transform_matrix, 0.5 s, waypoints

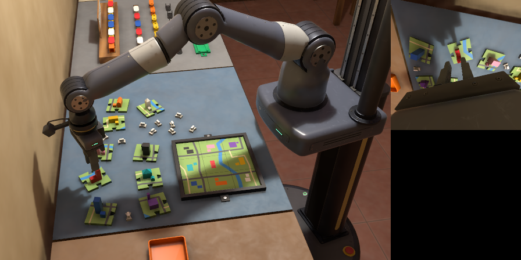R 706 16 934, -1 0 -100, 23 -97 -1, 25. Base. Camera 753 916 1768, -27 -71 -64, -93 36 -1
matrix: 0.973 0.232 -0.005 0.706 0.232 -0.973 0.005 0.016 -0.004 -0.006 -1.000 0.934; gripper: 0.025
base: 0.000 0.000 0.000

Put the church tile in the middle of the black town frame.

matrix: 0.975 0.223 -0.006 0.705 0.223 -0.975 0.004 0.008 -0.005 -0.005 -1.000 0.878
